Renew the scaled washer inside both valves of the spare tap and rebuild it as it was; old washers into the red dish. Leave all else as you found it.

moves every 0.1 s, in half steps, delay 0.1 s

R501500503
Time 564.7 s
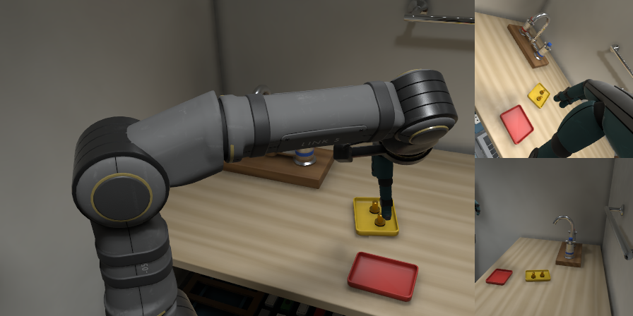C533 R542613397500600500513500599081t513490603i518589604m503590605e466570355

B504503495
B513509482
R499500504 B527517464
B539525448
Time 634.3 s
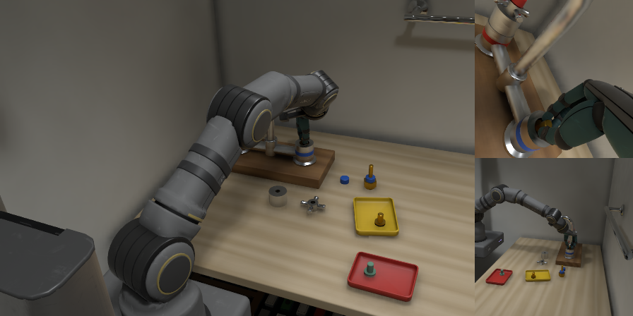C533 R528667526500600504492496600006t513529604i518548605m504546605e493600435

R501498498500504500500t500499500i500499500
Ri500501500m500501500
Rt500498500i500501500m500502500
Rt500498500i500502500m500503500
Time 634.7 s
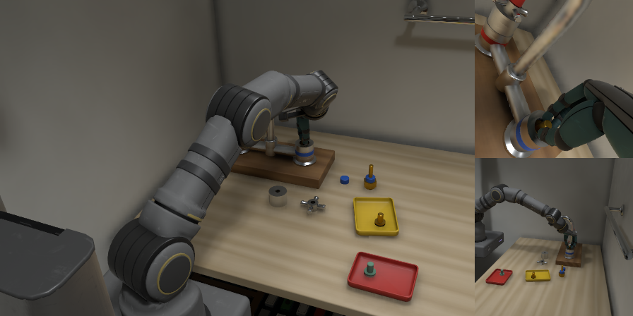C533 R528667526500600504493496600008t512527604i518549606m504546605e493599435

R503498499t500497500i500503500m500504500
R516492491500502500500t500492500i500509500m500511500
R533486480498504499500t500487500i500514500m500516500
R565486461498512499500t500483500i500517500m500519500
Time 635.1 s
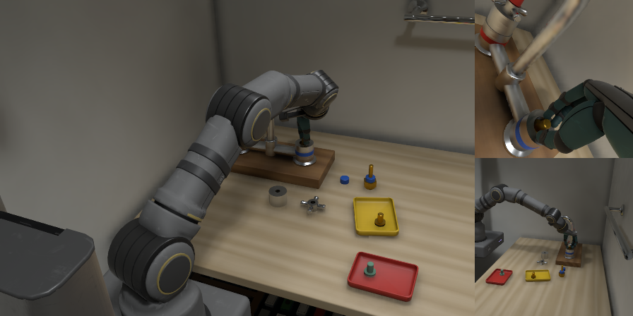C533 R529667525500600504494496600019t512522604i518554606m504553605e493599435

R590490443497520501500t500481500i500518500m500519500
R612494429497528501500t500485500i500515500m500516500
R621498422497530501500t500491500m500510500
R623506420496532499500
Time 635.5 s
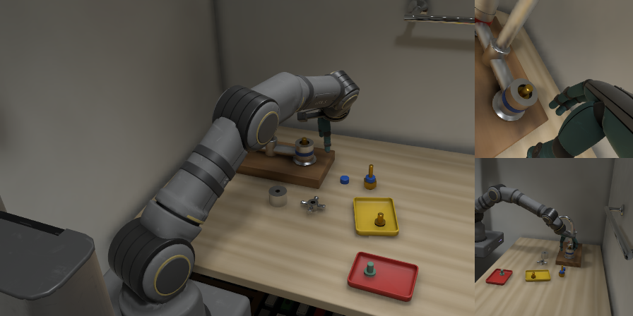C533 R543665517500600502504498600059t512503605i518575606m503575605e496599432

R620516424496530499500
R601528436496526499500
R577534451497518501500
R545528469498512499500
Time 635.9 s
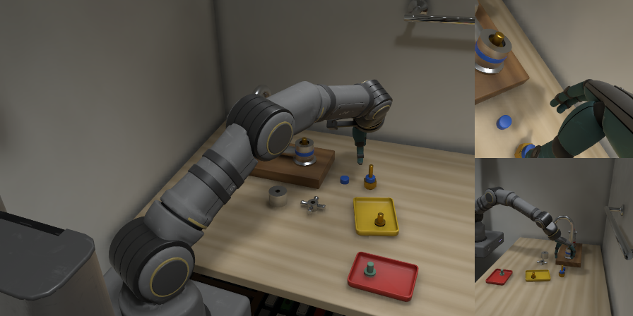C533 R560668506500600501520499598064t512500605i518577606m503578605e501602428

R522516485500506500500
R508506494
hold
hold
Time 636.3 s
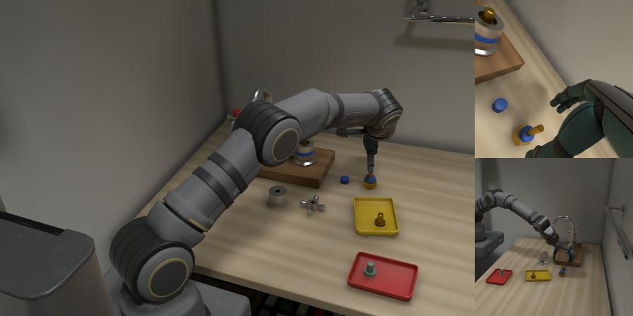C533 R565671503500600500523500597064t512500605i518577606m503578605e503604427

hold
R499520502t501502500i500499500m500497500
R499544502t501507500i500494500m500492500
R501568503t500511500i500490500m500488500
R502578501t500511500i500490500m500488500
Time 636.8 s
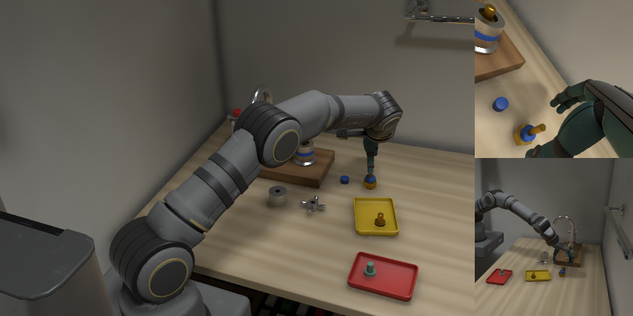C533 R565673503500600500523500597060t513502605i518576606m503575605e504605428

R502570501t500510500i500490500m500488500
R500554500t500510500i500489500m500488500
R500534500t500510500i500488500m500494500
Rt500510500i500493500m500494500
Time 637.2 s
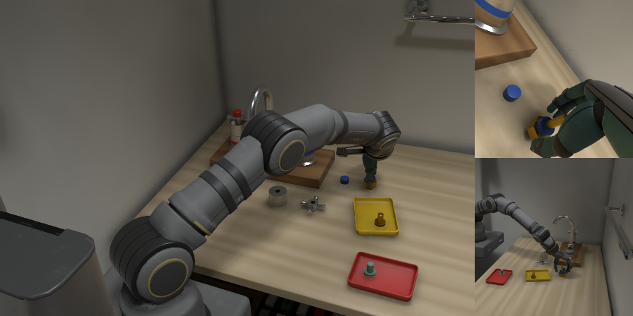C533 R565684503500600500523500597035t513515605i518563606m504560606e506610429

Rt500499499i500498499m500499499
Rt500503499i499497499m500497499
Rt501508497i499493497m500496498
Rt501507498i499496498m500497499
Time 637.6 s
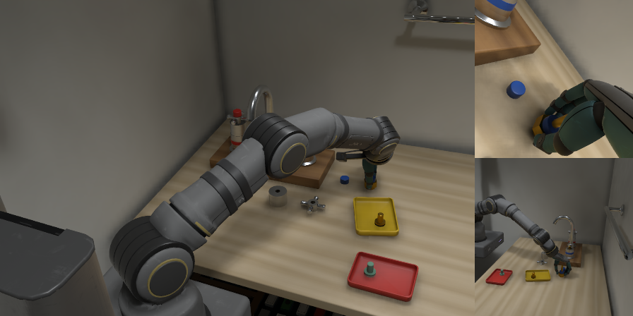C533 R565686503500600500523499597026t513518604i518557605m503557605e507611429

R500496500t500509498i500494499m500495499
R495486502
R487470508500498500500
R465444522500494500500
